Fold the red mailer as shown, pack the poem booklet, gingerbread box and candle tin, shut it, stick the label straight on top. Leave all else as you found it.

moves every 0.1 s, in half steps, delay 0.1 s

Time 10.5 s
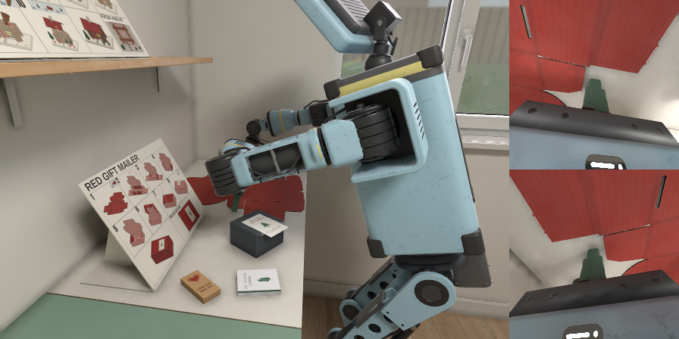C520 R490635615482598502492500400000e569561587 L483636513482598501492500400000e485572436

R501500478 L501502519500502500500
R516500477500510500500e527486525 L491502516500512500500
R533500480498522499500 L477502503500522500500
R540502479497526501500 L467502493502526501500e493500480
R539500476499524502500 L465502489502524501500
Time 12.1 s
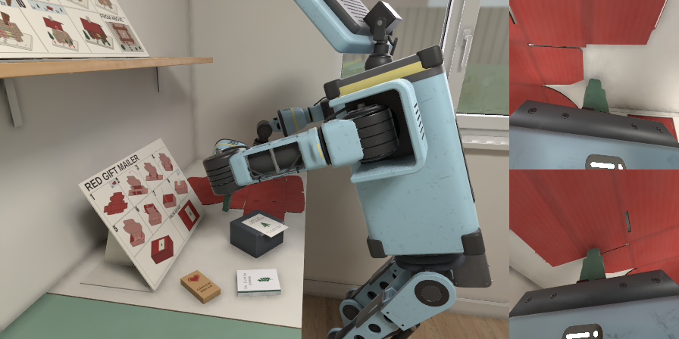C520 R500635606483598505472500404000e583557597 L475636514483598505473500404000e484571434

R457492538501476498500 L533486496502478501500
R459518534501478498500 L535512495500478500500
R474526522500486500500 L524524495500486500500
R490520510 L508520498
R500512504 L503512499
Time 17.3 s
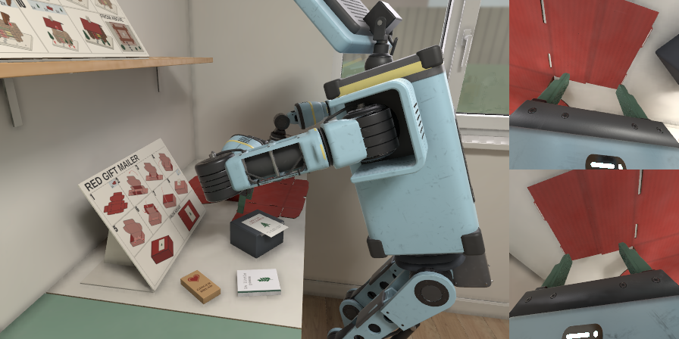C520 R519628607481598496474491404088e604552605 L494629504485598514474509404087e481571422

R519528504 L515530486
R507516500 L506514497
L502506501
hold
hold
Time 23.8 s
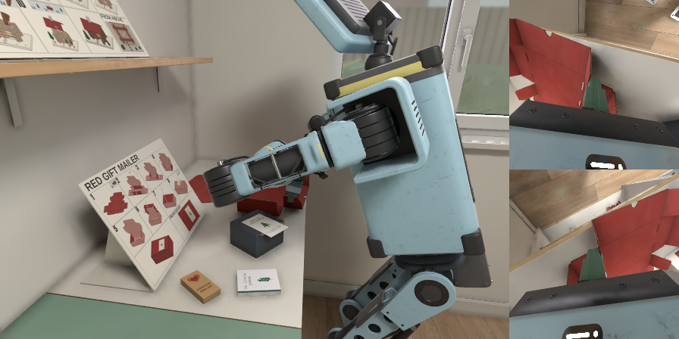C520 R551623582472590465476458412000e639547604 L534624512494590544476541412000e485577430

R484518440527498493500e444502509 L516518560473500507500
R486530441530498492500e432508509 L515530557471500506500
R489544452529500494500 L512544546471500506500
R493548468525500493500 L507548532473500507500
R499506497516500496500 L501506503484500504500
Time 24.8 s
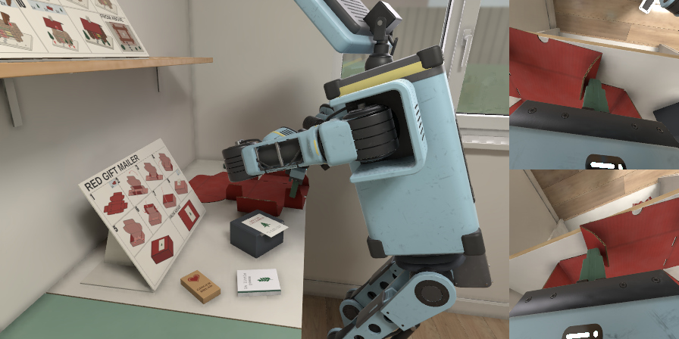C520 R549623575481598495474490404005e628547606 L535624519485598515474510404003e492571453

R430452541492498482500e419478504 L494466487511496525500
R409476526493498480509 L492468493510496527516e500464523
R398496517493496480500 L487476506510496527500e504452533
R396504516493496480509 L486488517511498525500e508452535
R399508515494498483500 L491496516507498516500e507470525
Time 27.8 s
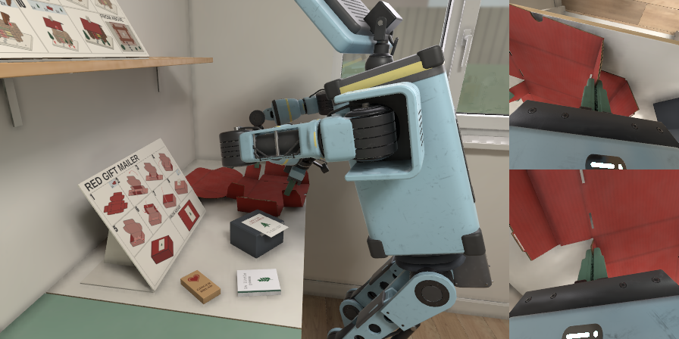C520 R502621591498599485477485404002e577550595 L530622520475594522477516404002e490562455

R525508493508498537500 L476510505488498461500
R525510493508498537500 L476512505487498462500
R525510493509498536500 L476514505489498463500
R523512492509498533500 L476516505489498463500
R523514492509498533500 L475518504488498465500
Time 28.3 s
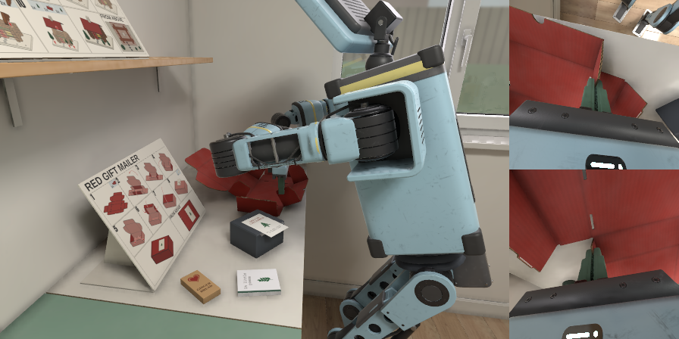C520 R507621590462592495482487403002e600549604 L526622521511599513482514403002e486565445

R532524489509494517500 L469530505488496481500
R545538487508490491500 L457546507488490505500
R550554485509488473500e489500498 L451560509486488520500
R545562487512488468500e471502497 L450574506483490529519
R533554491509492473500 L468566503484494523500
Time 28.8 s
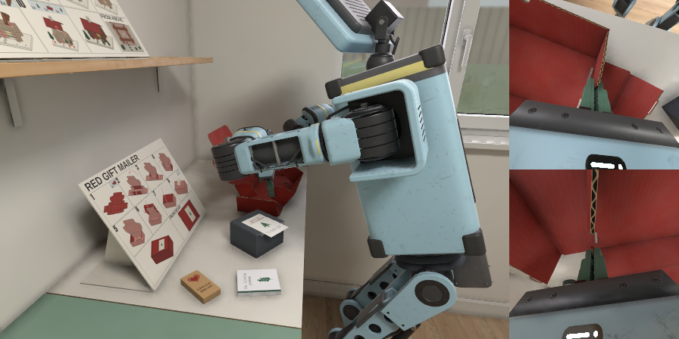C520 R516627588457590501487495401003e610551606 L516627524518598505488507401003e487567446

R516534496503496483500 L487538499490496513500
R507516500503498490500 L494498503498498508500
L498498499500500504519
L504472500499484506500
L513428501498460515524
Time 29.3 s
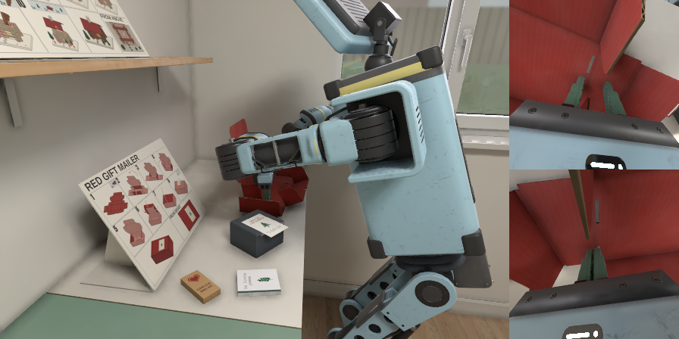C520 R518631587464593502489498401003e608552605 L514634523510600499491500400040e489568450

L520396502498444520500
L522390499497440521515
L527414497501438519500
L535450495512436516510
L542482492517436514500
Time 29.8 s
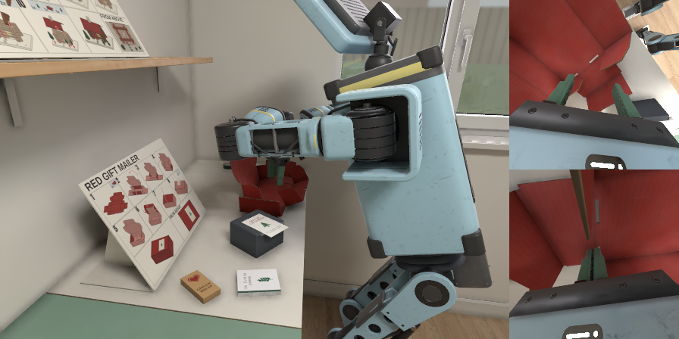C520 R518631587464593502489498401003e608552605 L520610523492600501541504409076e487556454

L545496489519436515510
L543512493519436515500
L535528495519436515510
L523530497519438515500e521512524
L510520499519438515500e517486526
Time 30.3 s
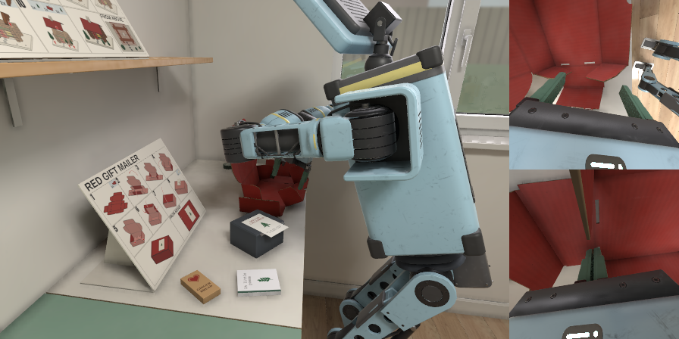C520 R518631587464593502489498401003e608552605 L531612520475597509582526450100e491560458

L500508500515452511500e511482520
L500504500507478504500
hold
hold
hold
L485504505
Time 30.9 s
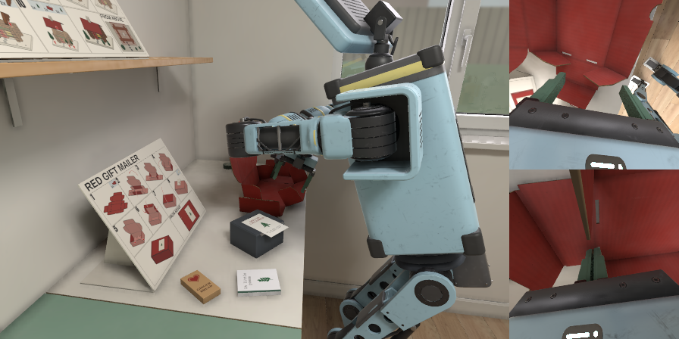C520 R518631587464593502489498401003e608551605 L531613520467594509591535476100e493558462

L469504510498498499500
L461498512498498496500
L462494510498498492500
L459498511496500484500
L457504510495500476500
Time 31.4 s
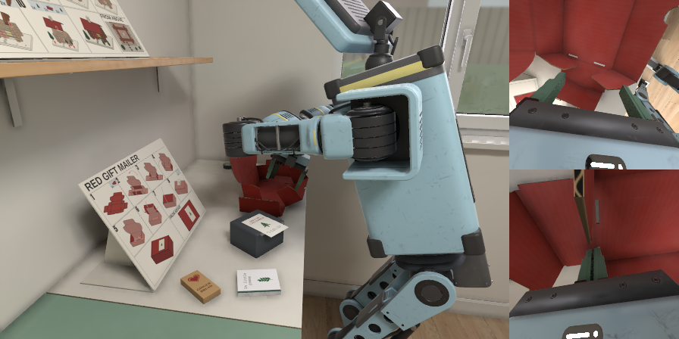C520 R518631587464593502489498401003e607551605 L525613522470595508592531476100e491557459

L457510510494500474500
L457516510494500474496
L458524508493500475500
L463528504493500475495
L477530500
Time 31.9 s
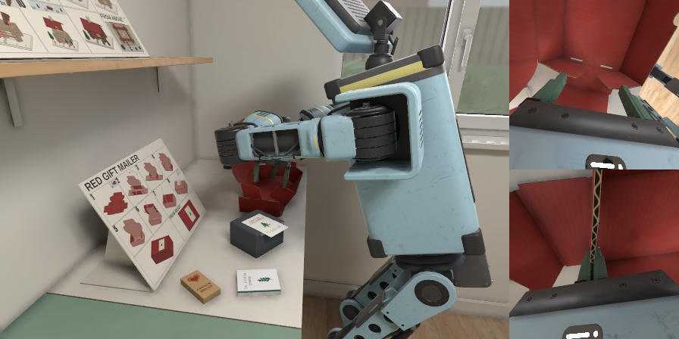C520 R518631587464593502489498401003e607551605 L514615525493600502597507475096e488559453

L491528499499500497500
L500524500499500502500
R504512500501500494528
L501522498
hold
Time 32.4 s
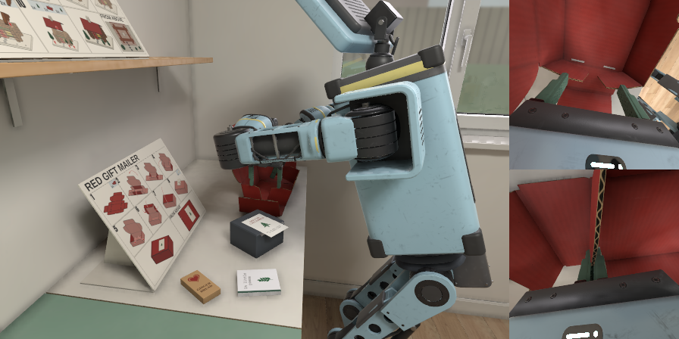C520 R519632587465594502489498401008e607551605 L511617525502600500597498475091e487561451

L501522498
R497492501500500500510
R493460505501508498500
R489426507502516497510
R484408507500518496500
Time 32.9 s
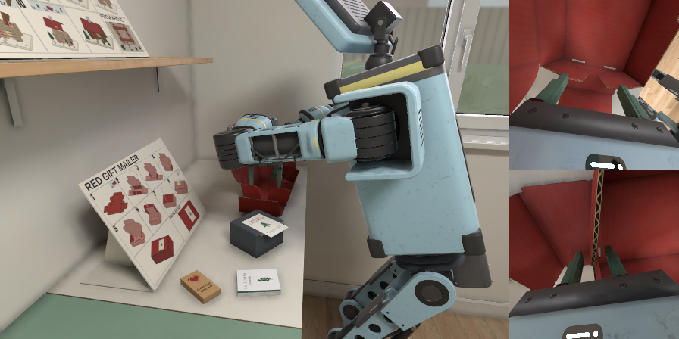C520 R519629587467594503487499401041e607551605 L511617525501600500597499475091e487561451

R491412508499518495530
R518436517492510491500
R547464530482504487540
R560490544479500485531e552488507
R554504547479498488500
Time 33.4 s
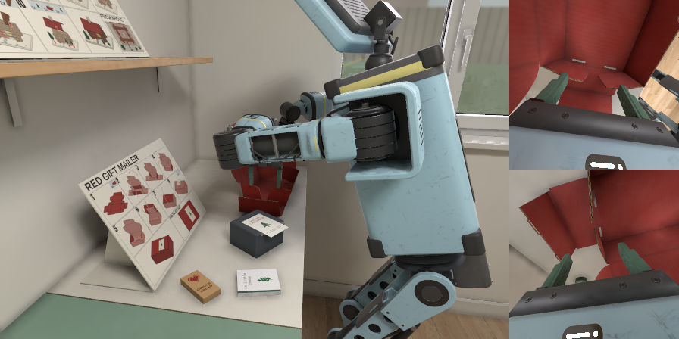C520 R522610590474597501475494403093e611544606 L511617525501600500597499475091e487561451

R530508531486498492500
hold
hold
R500502500
hold
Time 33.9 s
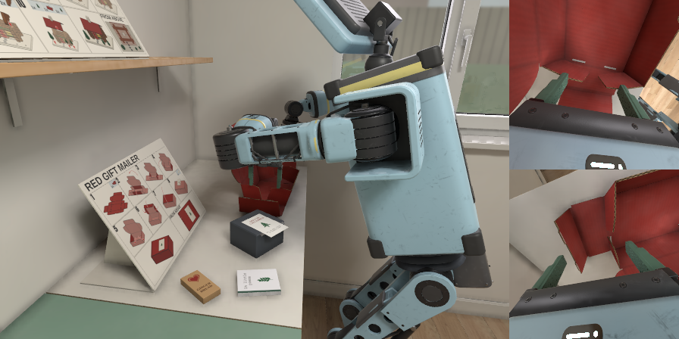C520 R529611597480597491476486404110e617543607 L511617525501600500597499475091e487561451

hold
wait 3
R496502502
hold
hold
R499502502
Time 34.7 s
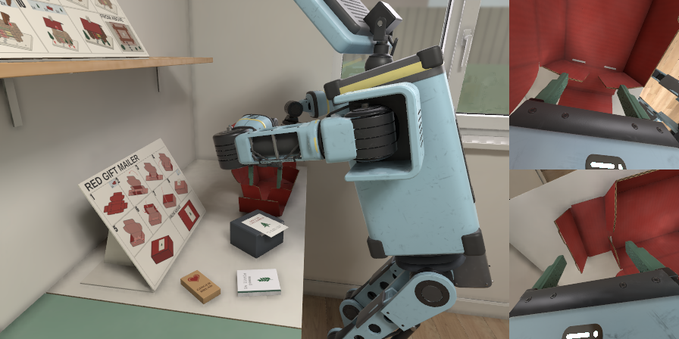C520 R529611597480598491476486404110e617543607 L511617525501600500597499475091e487561451

hold
R499506502
R501532498499500495500
R501558494498500492500
R497562485
R494554478
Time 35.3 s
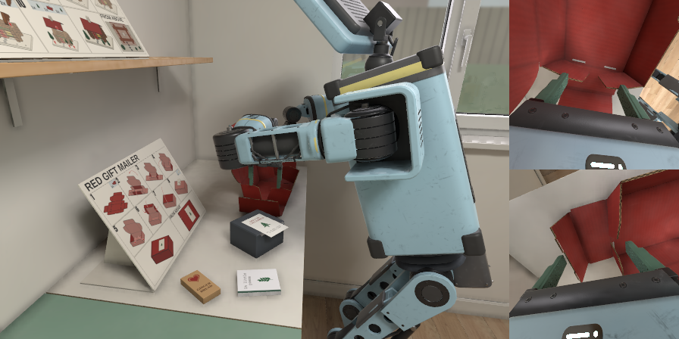C520 R529619596483598490475486404110e614545607 L511617525501600500597499475091e487561451

R495566481
R496578484e475524495
R496556484
R494520483
R496502484
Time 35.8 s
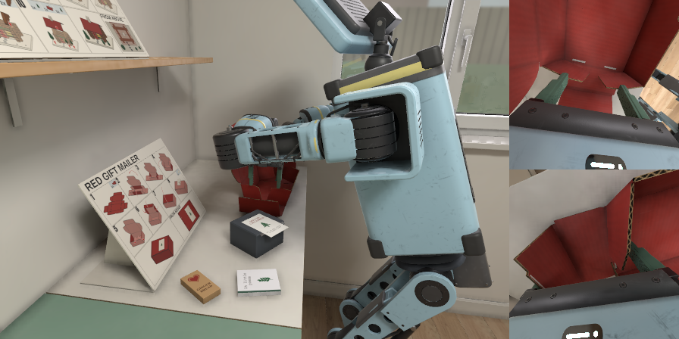C520 R528634591483598491475487404110e609551606 L511617525501600500597499475091e487561451

R496498486496500500500
R497478489482500503500
R495454488468500507500
R493436484462500510500
R491432479462500510500
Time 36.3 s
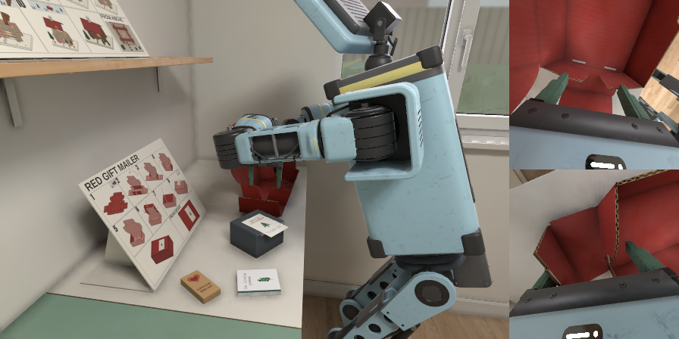C520 R528628589480596478475473407110e611551606 L511617525501600500597499475091e487561451

R490434469462500510500
R490442469462500510500
R499470502474500506500
R508502537489500503500
R509528544499500502500e503504499
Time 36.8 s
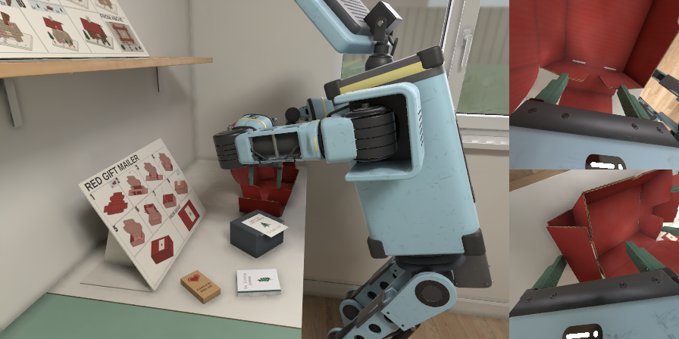C520 R527615587474585454478448417110e616550606 L511617525501600500597499475091e487561451

R508546530504500500500
R503556518505500499500
R503554511504500498500
R497530494495500501500
R492500477483502506500
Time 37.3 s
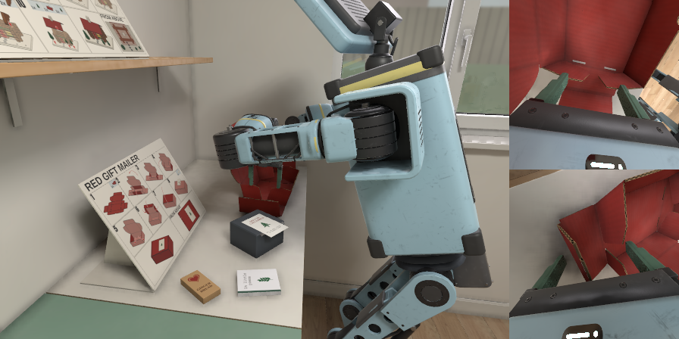C520 R529627593474586455478450416110e615553606 L511617525501600500597499475091e487561451

R492464474478504510500
R492440477478508515500 L504522498499500502483
R492440470483510518500 L504524498
R489454459487510518500 L504522498499500502470
R486472453489510515500 L504518498
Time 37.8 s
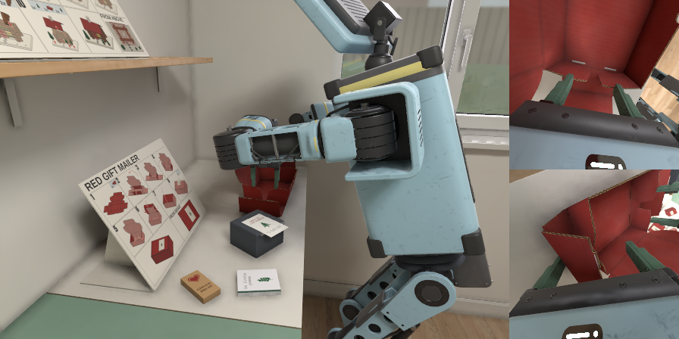C520 R526616586461573444481434427110e621554606 L511618525501600500597499475067e487561451

R486490453489510512500e514498499
R491500467491506508500
hold
R499502497
hold
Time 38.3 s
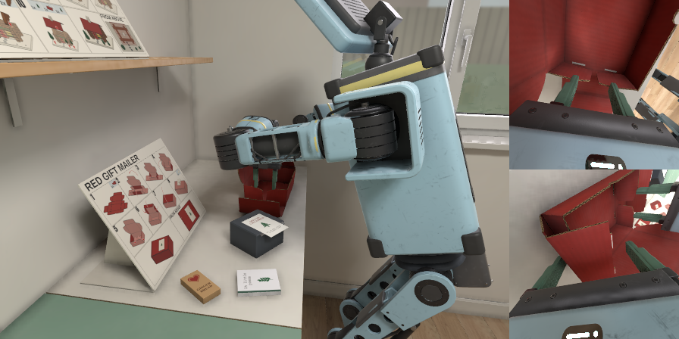C520 R524613578453566442482428433110e624553606 L511619525500600500597500475056e487562451

R499502497
R496502495
R492502493500496500463
R492502493
R495502497
L503512499
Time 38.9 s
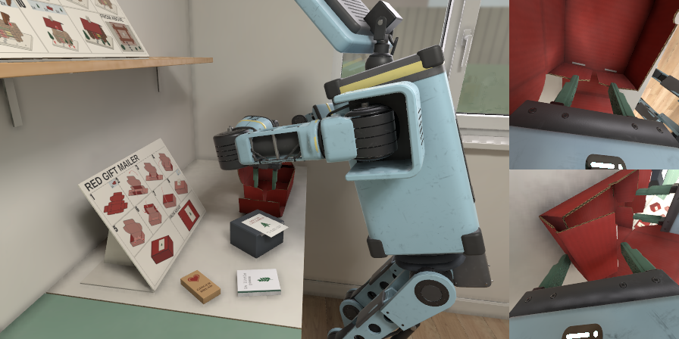C520 R523613577454567441483429432086e623554606 L511619525500600500597500475056e487562451

hold
hold
R500502500500500500480
R501508505505500499500
R502512513513502498464
R503514515515502497500
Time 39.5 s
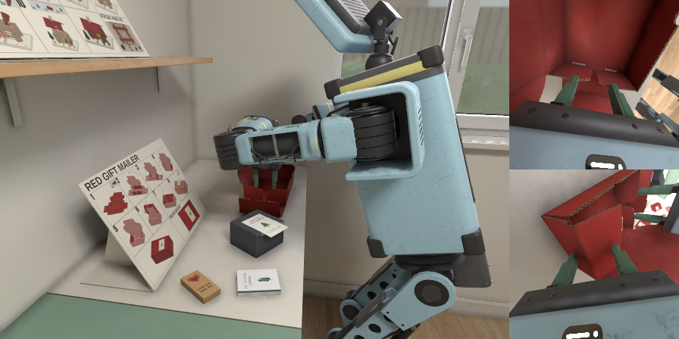C520 R524614577454568442483430431055e623554606 L511619525500600500597500475055e487562451

R502514513514500499489
R500510507508500498493
R501506503505502499500
R500512500516504500500
R500518500529506503500
